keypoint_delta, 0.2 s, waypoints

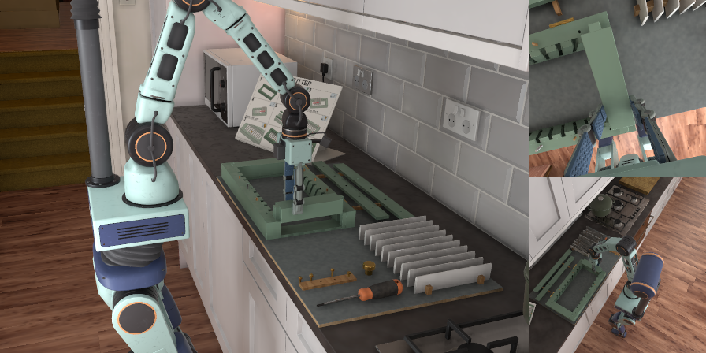R 80 615 1389, 1 100 0, 32 0 -95, 48. Base. Camera 712, 0 36 93, 100 -1 0

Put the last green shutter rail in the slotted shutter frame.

R501513500501500491495500509 B500500500
